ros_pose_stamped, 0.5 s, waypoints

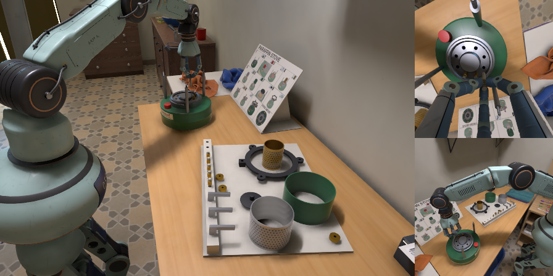R 470 491 198, 0 0 -100, 77 64 0, 6, tips 0 -10 145, 10 6 145, -10 6 145. Base. Camera 228 -729 644, 21 82 -53, 97 -26 -1
pose: {position: {x: 0.4703, y: 0.4907, z: 0.1980}, orientation: {x: 0.427, y: 0.904, z: -0.001, w: 0.001}}
gripper: {position: 0.0060}
thumb: {thumb_x: 0.0000, thumb_y: -0.0101, thumb_z: 0.1448}
index: {index_x: 0.0097, index_y: 0.0059, index_z: 0.1451}
middle: {middle_x: -0.0099, middle_y: 0.0059, middle_z: 0.1452}
base: {forward: 0.0000, left: 0.0000, turn_left: 0.000}

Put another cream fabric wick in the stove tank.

pose: {position: {x: 0.4709, y: 0.4905, z: 0.1857}, orientation: {x: 0.428, y: 0.904, z: 0.002, w: 0.002}}
gripper: {position: 0.0047}
thumb: {thumb_x: 0.0000, thumb_y: 0.0059, thumb_z: 0.1358}
index: {index_x: -0.0103, index_y: -0.0061, index_z: 0.1301}
middle: {middle_x: 0.0111, middle_y: -0.0071, middle_z: 0.1302}
base: {forward: -0.0001, left: 0.0000, turn_left: 0.000}
